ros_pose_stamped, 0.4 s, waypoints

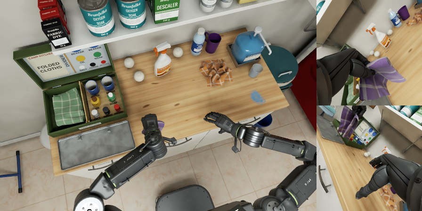R 464 -175 1074, 30 20 -93, 78 51 36, 81, tips 13 -11 103, 18 89 104, 4 89 105, -11 90 102, -24 88 86. L 545 108 1143, 26 5 -97, -95 16 -25, 0, tips 13 -31 105, 18 -43 106, 4 -43 106, -11 -38 103, -23 -40 92. Base. Camera 265 172 2077, 35 -12 -93, -30 -95 1
right_pose: {position: {x: 0.4635, y: -0.1750, z: 1.0735}, orientation: {x: 0.469, y: 0.864, z: 0.161, w: 0.086}}
right_gripper: {position: 0.0806}
right_thumb: {thumb_x: 0.0126, thumb_y: -0.0106, thumb_z: 0.1031}
right_index: {index_x: 0.0175, index_y: 0.0891, index_z: 0.1042}
right_middle: {middle_x: 0.0036, middle_y: 0.0895, middle_z: 0.1054}
right_ring: {ring_x: -0.0106, ring_y: 0.0901, ring_z: 0.1021}
right_little: {little_x: -0.0235, little_y: 0.0879, little_z: 0.0857}
left_pose: {position: {x: 0.5453, y: 0.1076, z: 1.1426}, orientation: {x: -0.643, y: 0.754, z: -0.067, w: 0.114}}
left_gripper: {position: 0.0000}
left_thumb: {thumb_x: 0.0129, thumb_y: -0.0313, thumb_z: 0.1052}
left_index: {index_x: 0.0178, index_y: -0.0433, index_z: 0.1059}
left_middle: {middle_x: 0.0043, middle_y: -0.0432, middle_z: 0.1062}
left_ring: {ring_x: -0.0108, ring_y: -0.0381, ring_z: 0.1026}
left_little: {little_x: -0.0228, little_y: -0.0400, little_z: 0.0920}
base: {forward: 0.0000, left: 0.0000, turn_left: 0.000}

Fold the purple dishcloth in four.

right_pose: {position: {x: 0.4637, y: -0.1748, z: 1.0734}, orientation: {x: 0.469, y: 0.864, z: 0.160, w: 0.087}}
right_index: {index_x: 0.0175, index_y: 0.0891, index_z: 0.1044}
right_middle: {middle_x: 0.0036, middle_y: 0.0891, middle_z: 0.1052}
right_ring: {ring_x: -0.0105, ring_y: 0.0903, ring_z: 0.1021}
right_little: {little_x: -0.0235, little_y: 0.0874, little_z: 0.0862}
left_pose: {position: {x: 0.5406, y: 0.1061, z: 1.1149}, orientation: {x: -0.643, y: 0.755, z: -0.062, w: 0.113}}
left_thumb: {thumb_x: 0.0158, thumb_y: -0.0583, thumb_z: 0.0925}
left_index: {index_x: 0.0161, index_y: -0.0275, index_z: 0.0989}
left_middle: {middle_x: 0.0042, middle_y: -0.0339, middle_z: 0.1012}
left_ring: {ring_x: -0.0106, ring_y: -0.0376, ring_z: 0.1024}
